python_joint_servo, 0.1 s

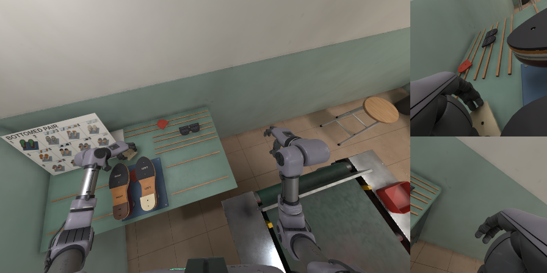R joints 1 16 134 13 -97 11, 430 -310 1057, 0 0 -100, 100 0 0, 71, tips 15 4 125, 24 89 125, 5 89 125, -11 40 66, -27 38 59. L joints 4 36 85 63 -63 -48, 463 438 858, 0 -1 -100, -78 62 0, 49, tips 14 -16 124, 23 -79 125, 5 -81 126, -12 -43 57, -28 -39 51. Torso joints 563. Base. Camera 218 -2 1652, 39 -2 -92, -4 -100 0
right.servo_j([0.018, 0.277, 2.340, 0.228, -1.690, 0.197])
right.gripper.move(0.071)
right.move_thumb(0.015, 0.004, 0.125)
right.move_index(0.024, 0.089, 0.125)
right.move_middle(0.005, 0.089, 0.125)
right.move_ring(-0.011, 0.040, 0.066)
right.move_little(-0.027, 0.038, 0.059)
left.servo_j([0.063, 0.631, 1.477, 1.103, -1.095, -0.842])
left.gripper.move(0.049)
left.move_thumb(0.014, -0.016, 0.124)
left.move_index(0.023, -0.079, 0.125)
left.move_middle(0.005, -0.081, 0.126)
left.move_ring(-0.012, -0.043, 0.057)
left.move_little(-0.028, -0.039, 0.051)
torso.move(0.563)
base.move(0.000, 0.000, 0.000)

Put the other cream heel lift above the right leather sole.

right.servo_j([0.018, 0.275, 2.340, 0.225, -1.690, 0.195])
right.move_thumb(0.015, 0.003, 0.125)
right.move_index(0.025, 0.089, 0.125)
right.move_middle(0.005, 0.090, 0.125)
left.servo_j([-0.020, 0.632, 1.609, 0.898, -0.980, -0.440])
left.gripper.move(0.034)
left.move_thumb(0.016, -0.030, 0.122)
left.move_index(0.023, -0.072, 0.125)
left.move_middle(0.005, -0.073, 0.124)
left.move_little(-0.027, -0.040, 0.052)
